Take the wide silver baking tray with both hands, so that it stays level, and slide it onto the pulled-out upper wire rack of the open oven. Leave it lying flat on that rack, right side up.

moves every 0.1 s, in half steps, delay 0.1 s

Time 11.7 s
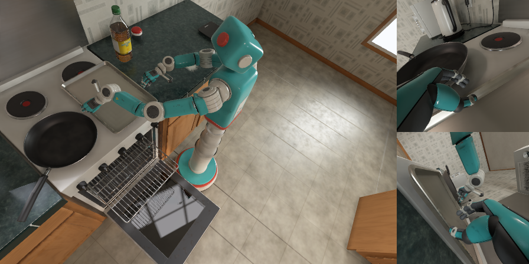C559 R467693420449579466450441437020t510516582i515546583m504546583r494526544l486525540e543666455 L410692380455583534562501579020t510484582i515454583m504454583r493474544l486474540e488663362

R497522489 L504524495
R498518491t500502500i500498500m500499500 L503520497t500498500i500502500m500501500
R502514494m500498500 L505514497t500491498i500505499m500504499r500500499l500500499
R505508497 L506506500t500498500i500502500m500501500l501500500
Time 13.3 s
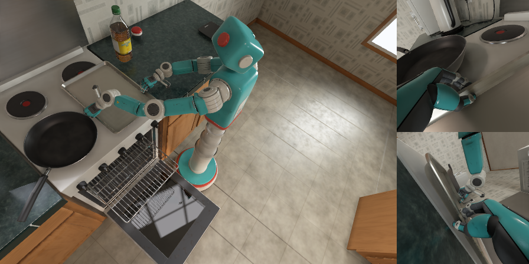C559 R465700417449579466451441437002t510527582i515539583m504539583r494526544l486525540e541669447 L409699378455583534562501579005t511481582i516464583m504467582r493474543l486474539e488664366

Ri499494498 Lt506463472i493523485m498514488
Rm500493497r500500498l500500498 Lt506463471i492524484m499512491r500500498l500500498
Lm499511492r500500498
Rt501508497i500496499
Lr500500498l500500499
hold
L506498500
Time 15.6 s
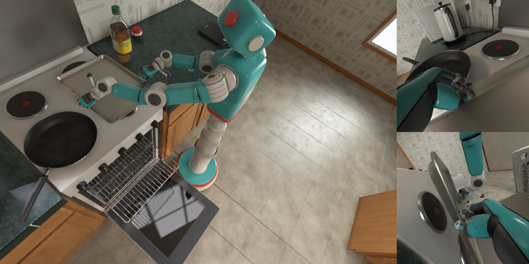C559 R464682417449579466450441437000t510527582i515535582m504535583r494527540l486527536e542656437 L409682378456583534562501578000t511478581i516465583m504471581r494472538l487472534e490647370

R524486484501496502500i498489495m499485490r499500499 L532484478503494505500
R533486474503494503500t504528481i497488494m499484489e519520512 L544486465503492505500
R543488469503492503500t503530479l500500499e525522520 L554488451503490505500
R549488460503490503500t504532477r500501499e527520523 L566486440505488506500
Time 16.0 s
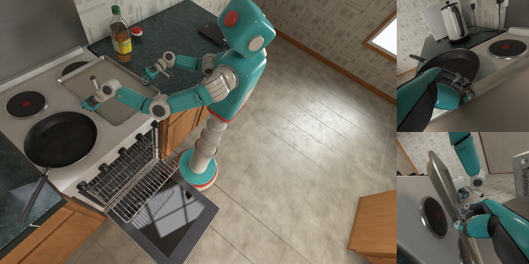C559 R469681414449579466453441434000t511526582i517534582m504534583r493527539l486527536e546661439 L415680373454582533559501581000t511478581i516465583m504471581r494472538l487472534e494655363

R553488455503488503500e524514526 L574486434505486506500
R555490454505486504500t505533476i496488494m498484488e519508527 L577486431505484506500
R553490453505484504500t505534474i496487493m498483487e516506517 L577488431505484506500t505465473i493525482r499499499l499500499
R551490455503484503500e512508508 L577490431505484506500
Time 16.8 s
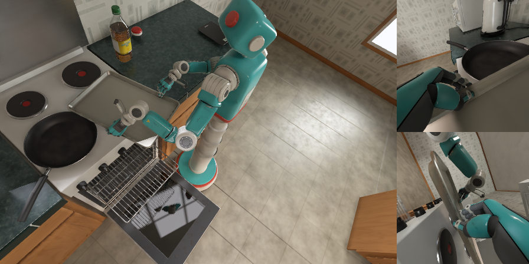C559 R489678395454579458471442424000t511527582i515535582m504534583r493528538l486527534e557667446 L445677343445579526541499591000t511478581i516465583m504471581r493471537l486472534e519666337

R542496462500482500500t507537467i497484490m498480483 L581498436499478502500
R540498464500480500500 L581500438499478502500e572506488
R538500463500480500500 L583502439501478502500e575502493
R536500463500480500500 L583502439501476502500e575500501
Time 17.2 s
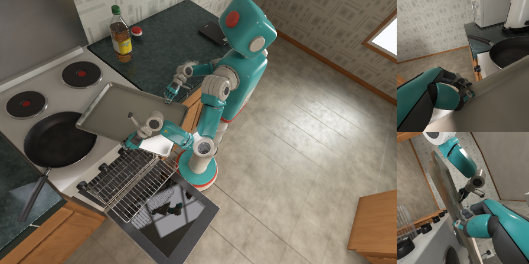C559 R498678387461578452482442420000t511527582i515535582m504534583r493528537l486528534e558669445 L462677330442579518528499596000t511478581i516465583m504471581r493471537l486472534e535668333

R536502463501478502500 L584504441499476502500e575498508
R536504463501478502500 L586506442499476502500e573496513
R534504462500478500500t506536468 L586506442501476502500e572492517
R533506460500478500500 L585508444501474502500e569488520
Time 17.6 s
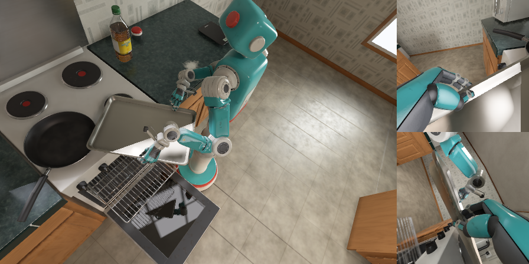C559 R506679379468578446495442418000t511527582i515535582m504534583r493528537l486528534e558670443 L479678316440580508512499599000t511478581i516465583m504471581r493471537l486472534e552667334

R533508460502478501500e484494485 L585510444499474502500e565486526
R533508458502478501500e480490490 L587512445499476502500e561484526
R532510455502480501500e476488489 L587512446499476502500e561470518
R533510453500480500500m497479482r500501499e475486486 L587514446499476504500e561452506
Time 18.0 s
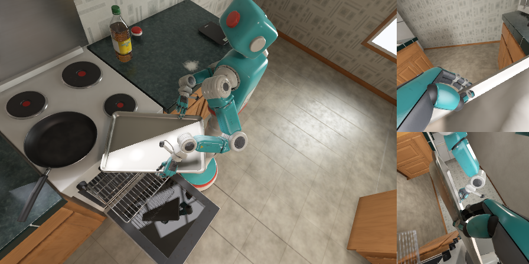C559 R513681370478579442508442419000t510527582i515535582m504534583r493528537l486528534e556669440 L497680304439580498496499600000t511478581i516464583m504471581r493471537l486472534e566663338

R533512453500478500500e475486480 L587514446501476504500e556442500
R533512451501478502500e481492467 L588514449501476502500e546440499
R531512453501480502500e489498461 L583514452499476502500e535450502
R527510458500484500500 L573514459499480502500e522472509
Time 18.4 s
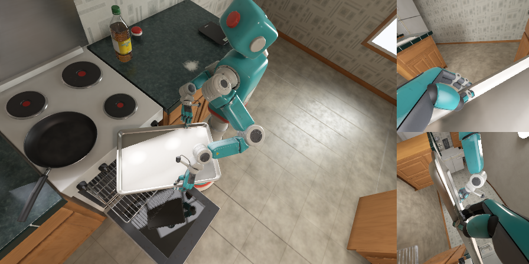C559 R520684360487578439521443421000t510527582i515535582m504534583r493529537l486528534e552667436 L514683292440579489480499598000t511478581i516464583m504471581r493471537l486472534e578651338

R520508466500486500500 L560512468499484502500
R516504474499490502500 L546508478499486502500
R511502483501494502500 L531504486499490502500
Ri497485491 L516504494t504465474i492526482
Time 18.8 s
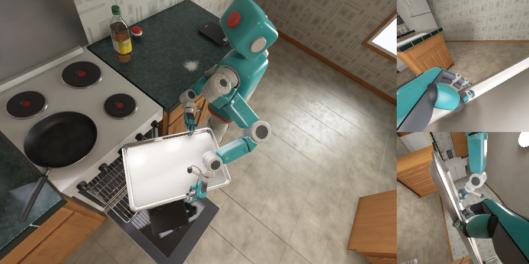C559 R524686353492578438528442424000t510527582i515535582m504534583r493529537l486528534e552668430 L525685285442579483471499596000t511478581i516464583m504471581r493471537l486472534e582646340

hold
R500498500500500500500 L503500503
hold
hold
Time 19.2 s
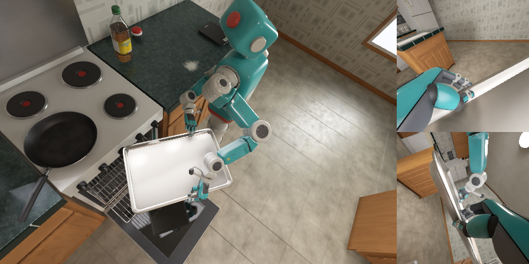C559 R525686353493578438529442424000t511527582i515535582m504534583r493529537l486528534e551668429 L526685285442580483470499595000t510478581i516465583m504471581r493471537l486472534e583646340

R500498500 L503502503
R500504500 L503506503e496520507
R500510500e495510496 L503512503e497532512
R500516500e494518498 L503520503e495538511
R500522500e495524496 L503526503e495542509
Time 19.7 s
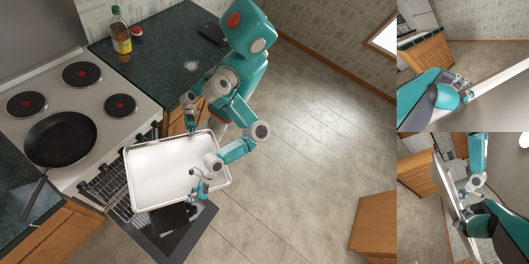C559 R525687352493578438529442424000t511527582i515535582m504534583r493529537l486528534e551669429 L526686285442580483470499595000t510478581i516465583m504471581r493471537l486472534e582648341

R500530500e497532497 L503534503e495548509
R500538500e495538496 L503540503e495554511
R500542500e497542497 L503546503i492526481m499510492e493558510
R500548500e497544495 L503550503e492562512
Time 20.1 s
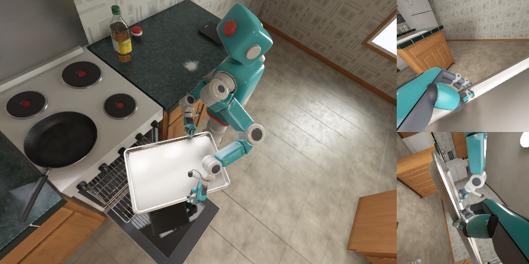C559 R525694352493578438529442424000t511527582i515535582m504534583r493529537l486528534e551676429 L526693285442579483470499595000t510478581i516465583m504471581r493471537l486472534e582657343

R500552500t505536469i497485492m497479481e499544496 L503554503e490562512
R500544500e497542497 L503548503e493556510
R500538500e496540499 L503542503e494550507
R500536500e494540498 L503540503e496548507
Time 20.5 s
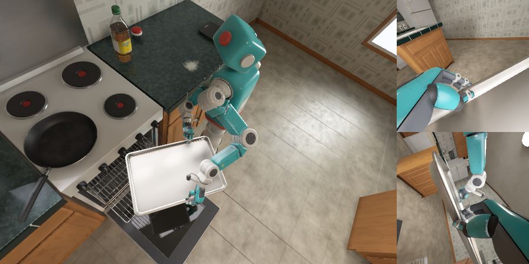C559 R525705352493578438529442424000t510527582i515535582m504534583r493529537l486528534e551685429 L526704285442580482470499595000t510478581i516465583m504471581r493471537l486472533e580669344

R500538500e496540499 L503542503e494550507
R500540500e497542497 L503544503e494550507
R500542500e497542497 L503544503e494550507
R500538500e494540498 L503542503e494548507
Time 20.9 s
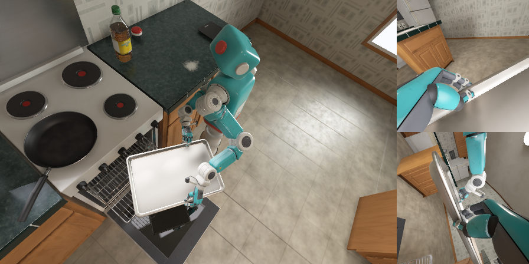C559 R524714353493578438529442424000t510527582i515535582m504534583r493529537l486528534e551695429 L526712285442580483470499595000t510478581i516465583m504471581r493471537l486472533e580678345

R500536500e494540498 L503540503i492527480e496548507
R500540500e496542499 L503544503e494550507
R500540500e494542498 L503544503e494548507
R500538500e494540500 L503542503e496546507
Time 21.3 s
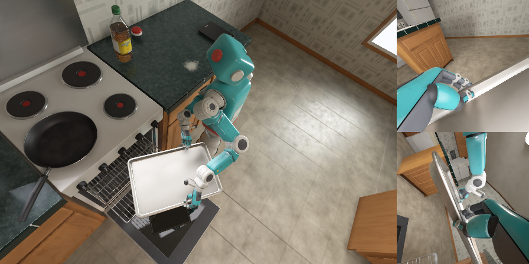C559 R525723353493578438529442424000t510527582i515535582m504534583r493529537l486528534e551704429 L526721285442580482470499595000t510478581i516465583m504471581r493471537l486472533e579688346

R500540500e494540498 L503544503e494548507
R500540500e497542497 L503544503e493548508
R500538500e496542499 L503542503e494548507
R500538500e494542500 L503540503e496546507
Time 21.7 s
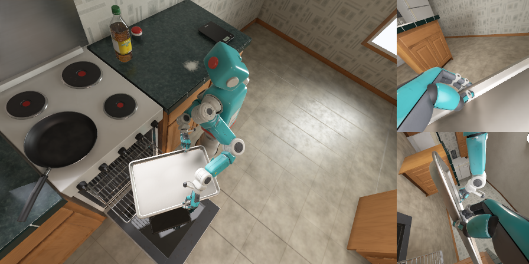C559 R525732353494578438529442424000t510527582i515535582m504534583r493529537l486528534e550713430 L526730285442580483470499595000t510478581i516465583m504471581r493471537l486472534e578697347

R498538499e494542500 L503540503e496546507
R499540498e494542498 L504544501e494548507
R501540498t505536469i497486492m497478480e494542498 L506546502e494548507
R500542500e496542499 L505546504e493548508
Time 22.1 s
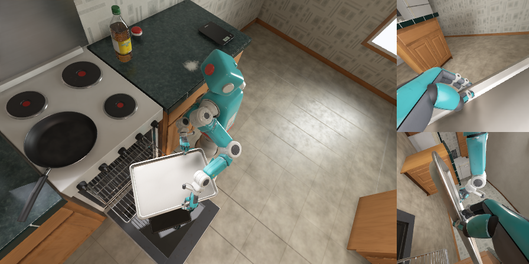C559 R524740353493578438529442424000t510527582i515535582m504534583r493529537l486528534e549722430 L526739285442580482470499595000t510478581i516465583m504471581r493471537l486472534e577706348

R500540500e496542499 L503542503e494546507
R500540500e494542498 L503544503e494546507
R500538500t504536469i497487493e494542500 L503542503e494546507
R500538500e494542500 L504542501e494546507
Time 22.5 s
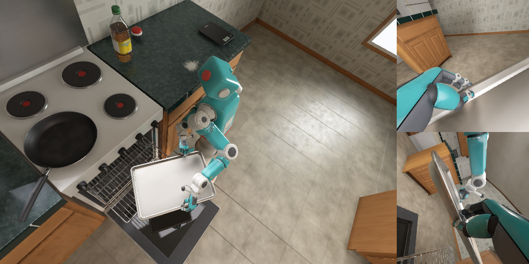C559 R524750353494578438529442424000t511527582i516535582m504534583r493529537l486528534e549732431 L526748285442579482470499595000t510478581i516465583m504471581r493471537l486472534e576715348

R501538498e494542500 L504542501e494546507
R501542498e494542498 L503546503i492527479e493548508
R500540500i498486492e494542500 L503544503499498502500e493546508
R500540500e494542500 L503544503e494546507
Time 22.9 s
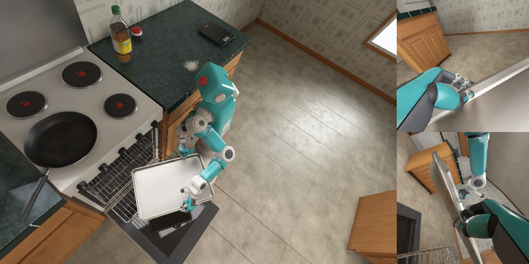C559 R525759353494578438529442424000t510527581i514535582m504534583r493529537l486528534e548741431 L526757285442579482470499595000t510478581i516465583m504471581r493471537l486472534e575724349

R500540500e494542498 L503544503e494546507
R501538498e496542499 L505542504e494546507
R501538498e499544496 L506544502e493546508
R499536498e500546494 L504542501e494546507
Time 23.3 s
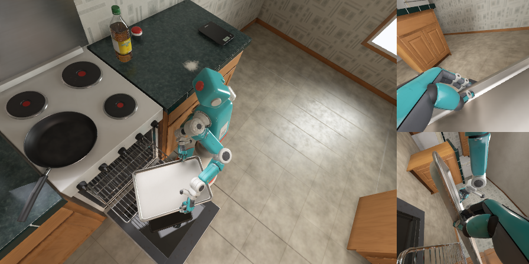C559 R525768353494578438529442424000t510527582i514535582m504534582r493529537l486528534e548751432 L526766285442580482470499595000t510478581i516465583m504471581r493471537l486472533e574733350

R498536499e500548494 L503540503e494546507
R500534500e499546498 L503538503e496544507
R500528500e496542499 L503534503e496540507
R501522498e494530498 L503526503e496534507
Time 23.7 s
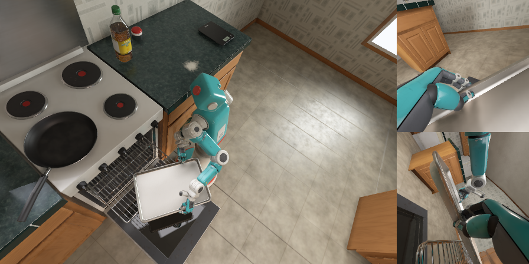C559 R525776353494578438529442424000t510527581i514535582m504534582r493529537l486528534e548761431 L526774285442580482470499595000t510478581i516465583m504471581r493471537l486472533e573741351

R501514498e497518497 L503518503e496526507
R501508498e499508498 L504512501
hold
Rt505536470i498487493m497478479
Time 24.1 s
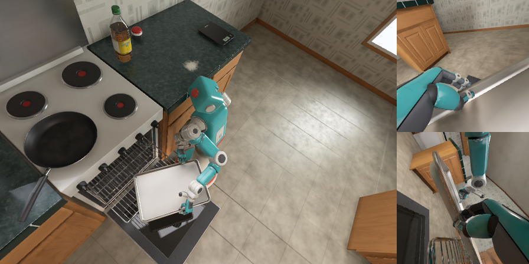C559 R525779353493578438529442424000t510527581i514535582m504534582r493529537l486528534e548766431 L526778285442580482470499595000t510478581i516465583m504471581r493471537l486472533e573746351

hold
Lm499509493
hold
Re491494502
Re481486509
Re471480514
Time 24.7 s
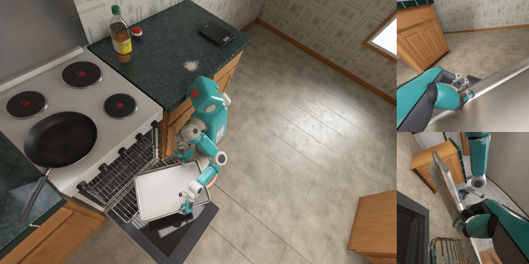C559 R525779353493578438529442424000t510527582i515535582m504534582r493529537l486528534e547766432 L526778285442580482470499595000t510478581i516465583m504471581r493471537l486472533e573746351

Re466476515
R495498503501504502500 L496502505499500504500
R490498505501506502500 L483502508501502504500e497500495
R485498508501510502500 L467502511501508504500e496492484
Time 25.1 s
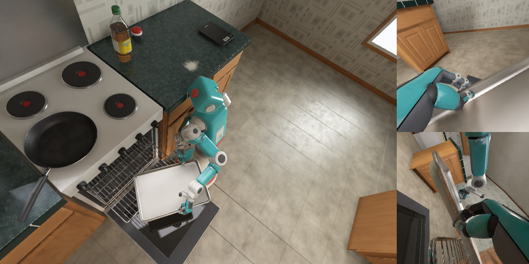C559 R524779353493578438529442423000t510527582i515535582m504534582r493529537l486528534e542762435 L525778285442579483471499596000t510478581i516465583m504471581r493471537l486472533e573746351

R480498511501514504500 L452502515498512506500e492488477
R475498515500520506500 L434500518500516508500e486488469
R468496516500524506500 L420500522500520508500e476494462
R466496517501526504500 L411500526500522506500
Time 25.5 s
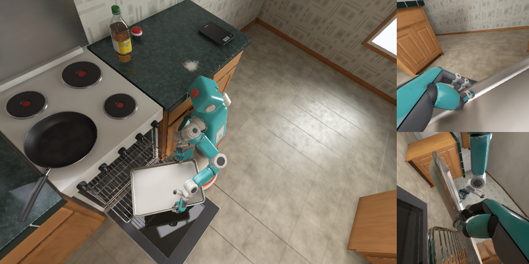C559 R520779355485578439523443421000t510527582i515535582m504534582r493529537l486528534e542762438 L514778288438578488479498598000t510478581i516465583m504471581r493471537l486472533e571743346

R463498518501526504500 L407498531500524506500
R463498518501526504500 L406496535500524506500
R505496504498498499500 L512494501498496499500
hold
